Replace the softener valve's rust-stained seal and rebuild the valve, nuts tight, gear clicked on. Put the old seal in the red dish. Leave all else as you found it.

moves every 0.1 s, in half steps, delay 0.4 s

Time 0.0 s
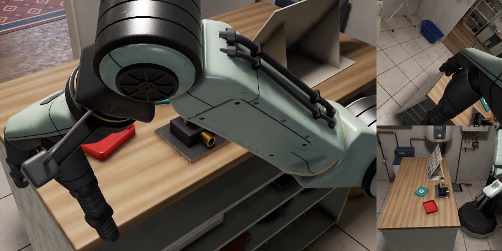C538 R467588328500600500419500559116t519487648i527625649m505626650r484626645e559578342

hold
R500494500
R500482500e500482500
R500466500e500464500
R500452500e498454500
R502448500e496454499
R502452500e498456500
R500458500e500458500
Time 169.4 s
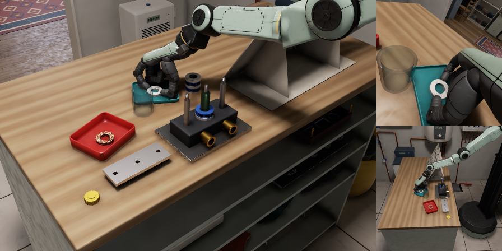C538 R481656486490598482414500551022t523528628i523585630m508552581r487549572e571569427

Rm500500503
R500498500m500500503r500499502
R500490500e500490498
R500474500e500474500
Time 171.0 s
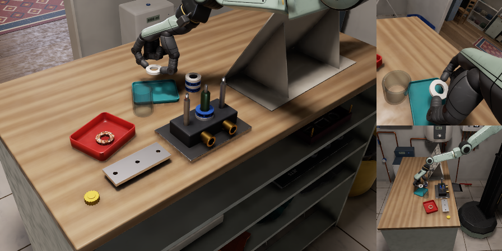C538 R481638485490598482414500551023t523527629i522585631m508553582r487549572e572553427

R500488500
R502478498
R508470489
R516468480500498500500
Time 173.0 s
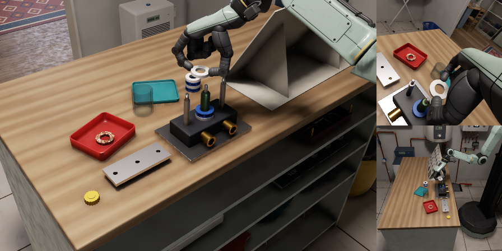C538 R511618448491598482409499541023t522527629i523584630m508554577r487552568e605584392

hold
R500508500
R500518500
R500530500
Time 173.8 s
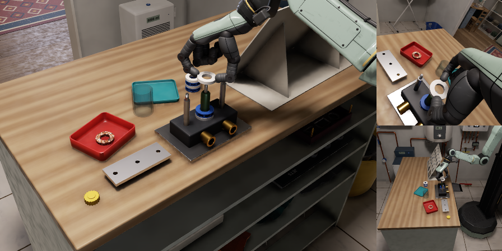C538 R514620444492598481408500539023t522527629i523584630m508554577r487552568e608585389

R500550498
R500542500i500496499
R500532500m500500499
R500518500
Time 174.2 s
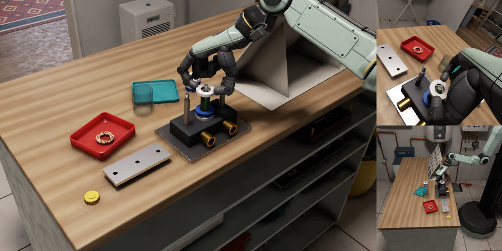C538 R513629445492598481408500539023t522527629i523584630m508554577r487552568e609586389

Rt500503499i500498499m500500501r500499501
Rt500501500i500499500m500500501r500500501
R500500500t500499500i500499500r500501500
Ri500500499r500501499
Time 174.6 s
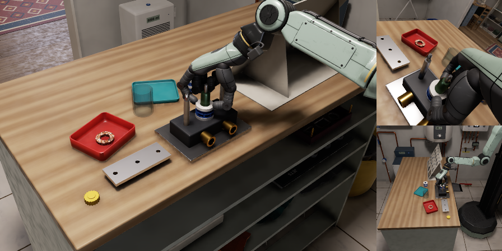C538 R513639445492598480408500539023t522527629i523584630m508554576r487552568e609586388

Rt500499500i500501500
Rt500499500i500501500
Rt500498500i500502500
Rt500497500i500503500
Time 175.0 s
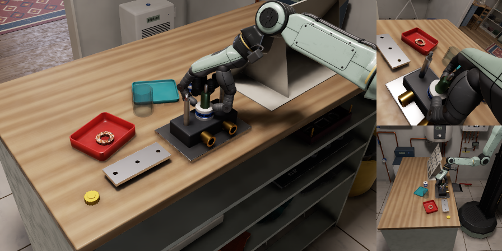C538 R513639444492598481408500539024t522527629i522585631m508554577r487552569e609586388

Rm500500501r500499501
Rt500499500m500499506r500498505
Rm500500507r500497508
Rt500501500m500500507r500498508
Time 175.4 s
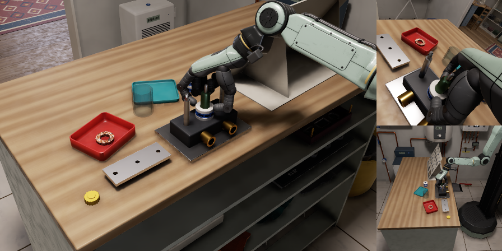C538 R513639444492598481408500539026t522525629i522586630m508554577r487552568e609586388

Rt500501499m500499506r500499506
Rm500499505r500500504
Rr500500502
hold
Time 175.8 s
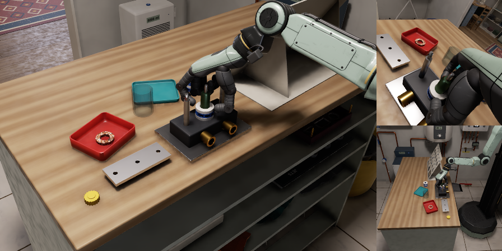C538 R513639444492598481408500539029t522523629i522588630m508553582r487550573e609586388

R500492500
R500478500
R500454500
R500430500
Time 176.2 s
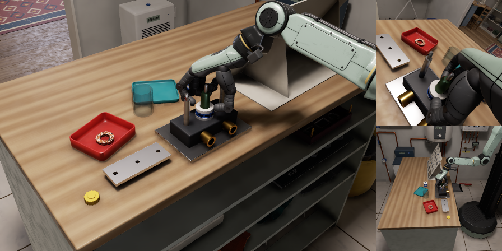C538 R513639444492598481408500539028t522524628i522589630m508552589r487549579e609586388

R500416500
R500414500
R500428500
R500452500m500500501
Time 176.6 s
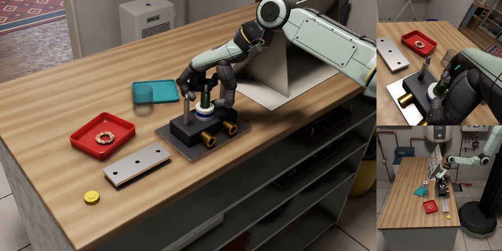C538 R513636444492598481408500539028t522524628i522589631m508552589r487549579e609586388

R500474500
R500490500
R500498500
hold
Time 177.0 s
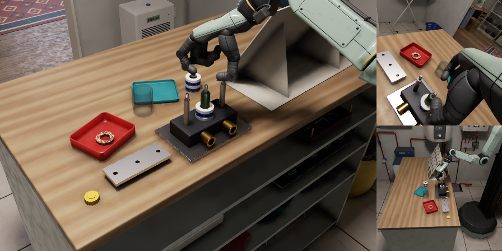C538 R514617444491598481408500540028t522524628i522589631m508552589r487549579e607585390

hold
Rt500499502i500502503m500500501
Rt500494511i500510513m499502516
Rt501480519i502523519m498514540
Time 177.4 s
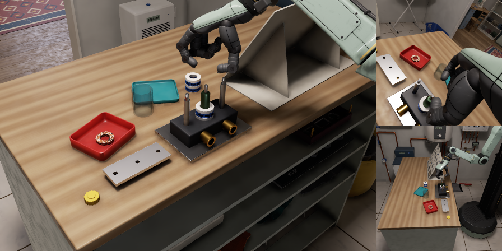C538 R513613445492598481408500539028t522524628i522589631m508552590r487549579e606585391

Rt500470516i507530513m499549553
Rt500471507i507520505m501562540
Rt497483500i506508501m502554517
Ri503504499m502530502
hold
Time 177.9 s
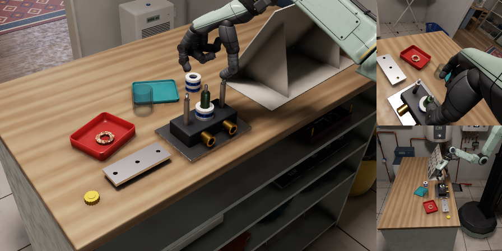C538 R513613445492598481408500539055t523510645i523608648m506559621r487549579e606585391

hold
Rm500501500
R499500506500502498500t499507501i500494501m500496500
R499500518502508498500t499511501i500490501m500492500
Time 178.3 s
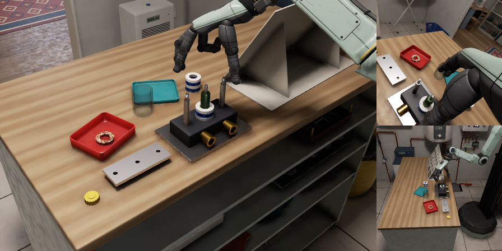C538 R513613445492598481408500539116t520487648i531624650m508624650r487549579e606585391

R495500538504514499500t500512501i500488501m500490501
R493500562507524497500t500511500i500490500m500489500
R492502580507530495500t500511500i500490500m500489500
R491512584509534496500t500511500i500490500m500489500
R489524583509536494500t500511500i500490500m500490500
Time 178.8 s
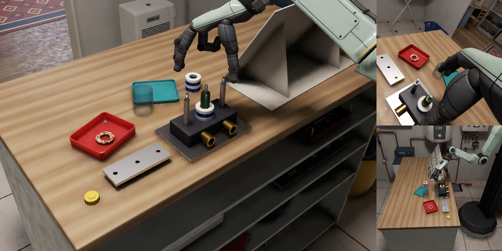C538 R513613446492598482409501542108t519494649i531619650m508622649r487549579e606585391

R490538579509536494500t500511500i500489500m500490500
R490550575509536494500t500509500i500490500m500489500
R491558572510536492500t500502500i500496500m500495500
R490560567510536492500t500501500i500497500m500495500
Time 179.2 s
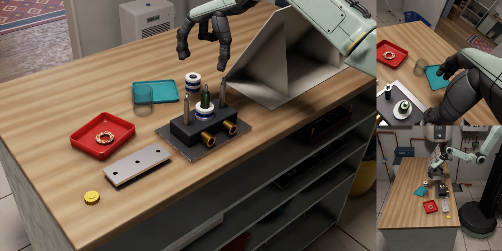C538 R512614462492599488420501560079t519508649i531605650m508607650r487549579e601582396

R490558565509534494500i500498500m500499500
R492550553507528493500t500505499i500496499m500497499r500500498
R495534538505520495500t500501500i500499500m500499500r500500501
R496518522505512497500i500501500m500499500r500500501
